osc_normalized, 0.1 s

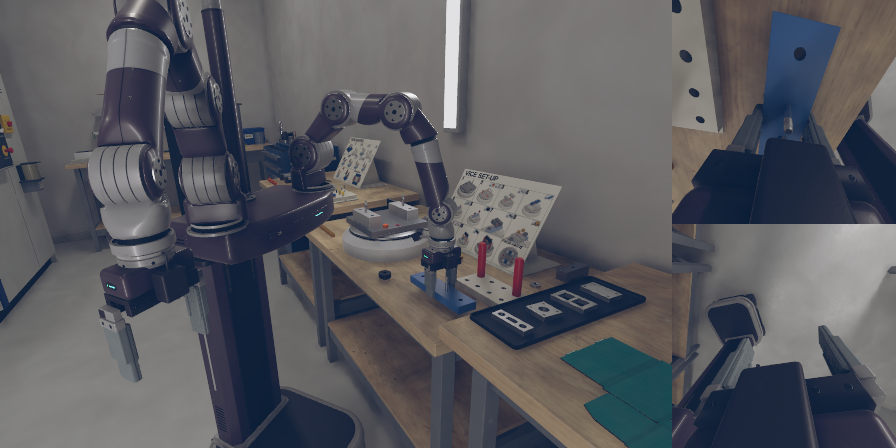R 271 -480 254, 0 0 -100, 0 -100 0, 94. L 441 205 40, 0 0 -100, -60 -80 0, 56. Base. Camera 685 -720 537, -50 81 -30, 86 50 -6

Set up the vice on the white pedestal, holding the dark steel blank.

[-0.002, 0.000, 0.001, 0.000, 0.000, 0.000, -1.00, -0.067, 0.072, 0.076, 0.002, 0.000, 0.081, 0.03, 0.000, 0.000, 0.000]
